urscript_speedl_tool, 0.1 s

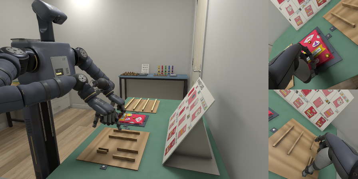R -123 320 622, 0 100 0, 97 0 -24, 72, tips 15 -12 123, 15 105 124, 6 44 74, -10 40 66, -21 39 60. L -106 398 920, 0 100 0, -97 0 25, 2, tips 17 -35 106, 19 -60 108, 7 -45 63, -10 -43 56, -22 -42 51. Camera 412, 0 24 97, 100 2 0

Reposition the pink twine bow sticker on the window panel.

speedl(in_tool([0.000, 0.000, 0.000, 0.00, 0.00, 0.00]), a=5) # right
rq_move(64) # right
set_thumb([0.000, 0.000, 0.000]) # right
set_index([0.000, 0.000, 0.000]) # right
set_middle([0.000, 0.000, 0.000]) # right
set_ring([0.000, 0.000, 0.000]) # right
set_little([0.000, 0.000, 0.000]) # right
speedl(in_tool([0.000, 0.000, 0.000, 0.00, 0.00, 0.00]), a=5) # left
rq_move(255) # left
set_thumb([0.000, 0.000, 0.000]) # left
set_index([0.000, 0.000, 0.000]) # left
set_middle([0.000, 0.000, 0.000]) # left
set_ring([0.000, 0.000, 0.000]) # left
set_little([0.000, 0.000, 0.000]) # left
